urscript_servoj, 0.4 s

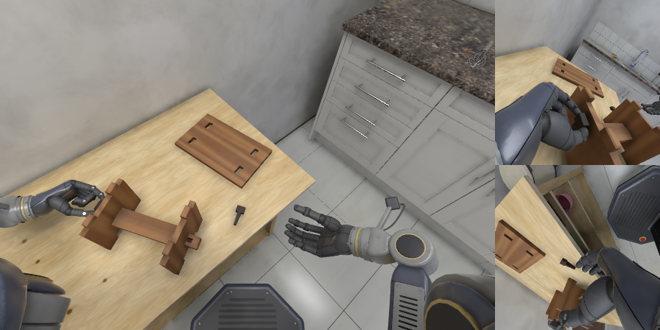R joints 3 -29 20 122 62 -87 99, 310 -115 138, 47 89 0, 0 0 -100, 80, tips 15 0 124, 21 94 126, 4 95 125, -13 95 122, -28 95 107. L joints 87 49 -76 44 120 -101 -39, 350 388 112, -26 -90 -36, -96 29 -3, 11, tips 14 -29 124, 15 -66 125, 7 -44 67, -10 -42 60, -22 -40 54. Torso joints 642. Base. Head 0 57. Camera 101 2 690, 54 0 -84, 0 -100 0
servoj([0.0529, -0.5051, 0.3465, 2.1310, 1.0798, -1.5100, 1.7197]) # right
rq_move(44) # right
set_thumb([0.015, 0.000, 0.124]) # right
set_index([0.021, 0.094, 0.126]) # right
set_middle([0.004, 0.095, 0.125]) # right
set_ring([-0.013, 0.095, 0.122]) # right
set_little([-0.028, 0.095, 0.107]) # right
servoj([1.5219, 0.8573, -1.3335, 0.7699, 2.0934, -1.7690, -0.6854]) # left
rq_move(225) # left
set_thumb([0.014, -0.029, 0.124]) # left
set_index([0.015, -0.066, 0.125]) # left
set_middle([0.007, -0.044, 0.067]) # left
set_ring([-0.010, -0.042, 0.060]) # left
set_little([-0.022, -0.040, 0.054]) # left
set_torso([0.642])
set_base([0.000, 0.000, 0.0000])
set_head([-0.0013, 0.9947])

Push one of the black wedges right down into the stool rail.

rq_move(43) # right
set_index([0.021, 0.094, 0.125]) # right
set_middle([0.004, 0.094, 0.125]) # right
servoj([1.5192, 0.8549, -1.3326, 0.7691, 2.0915, -1.7665, -0.6870]) # left
rq_move(255) # left
set_thumb([0.014, -0.033, 0.123]) # left
set_index([0.015, -0.061, 0.124]) # left
set_ring([-0.011, -0.042, 0.060]) # left
set_little([-0.021, -0.040, 0.054]) # left
set_base([0.000, 0.000, -0.0003])
